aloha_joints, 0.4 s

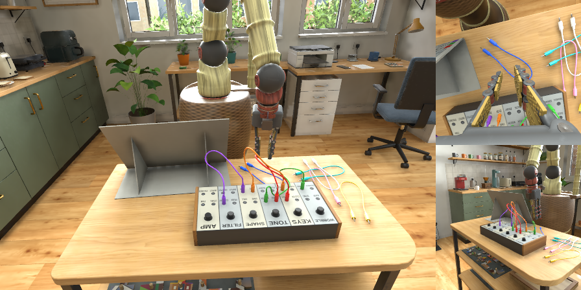R joints -18 18 31 102 9 40 21, 453 166 133, -21 3 -98, 18 98 0, 27. Torso joints 246. Base. Camera 1210 -8 576, -88 1 -48, 3 100 -4
[-0.313, 0.307, 0.538, 1.786, 0.151, 0.701, 0.366, 0.20, 0.246, 0.000, 0.000, 0.000]

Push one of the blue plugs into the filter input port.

[-0.276, 0.199, 0.588, 1.941, 0.267, 0.488, 0.901, 0.20, 0.246, 0.000, 0.000, 0.000]
